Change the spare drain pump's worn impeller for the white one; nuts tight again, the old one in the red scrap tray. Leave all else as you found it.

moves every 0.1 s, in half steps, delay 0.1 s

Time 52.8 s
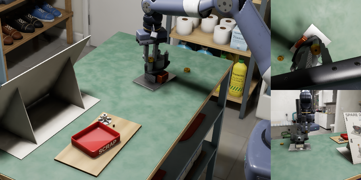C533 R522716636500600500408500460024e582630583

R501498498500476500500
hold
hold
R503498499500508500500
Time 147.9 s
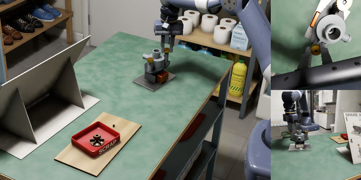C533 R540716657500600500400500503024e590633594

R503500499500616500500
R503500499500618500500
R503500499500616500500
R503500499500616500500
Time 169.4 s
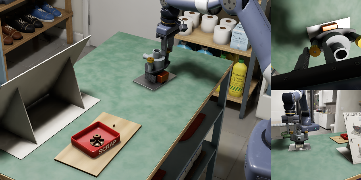C533 R540718656500600500441500419035e590633593

R503496499
R503480499
R503458499
R503434499
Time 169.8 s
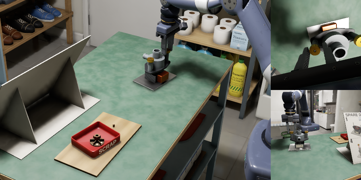C533 R540716656500600500441500419035e590632593

R507416494500498500540
R521414473500496500540
R534416453500494500540
R542432445500492500540
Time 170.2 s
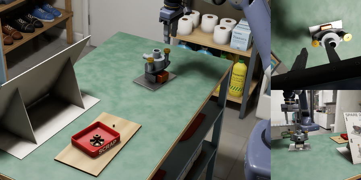C533 R543698653500600500442500418051e593626589

R538446450500490500540
R529464462500492500540
R520482475498496499537
R510494489498498499500
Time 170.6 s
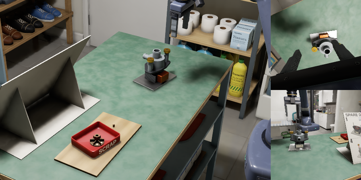C533 R550688643500600500448500415087e601615578

hold
R501500498
hold
hold
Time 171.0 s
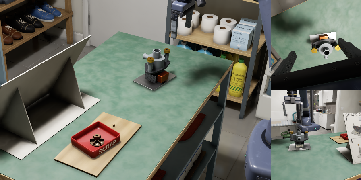C533 R551688643500600500448500415110e602614577

hold
hold
R502500501
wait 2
R500498500
hold
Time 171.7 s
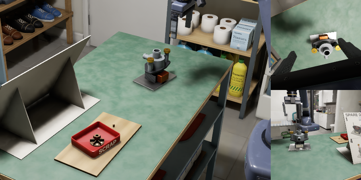C533 R551688643500600500448500415110e602614578

hold
hold
hold
hold
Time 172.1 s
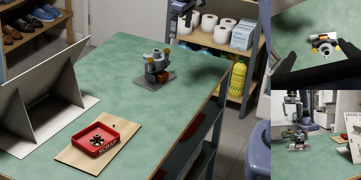C533 R550688643500600500448500415110e602614578

hold
hold
hold
hold
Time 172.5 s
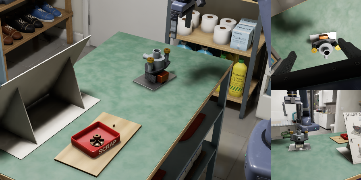C533 R550688643500600500448500415110e602614578

done
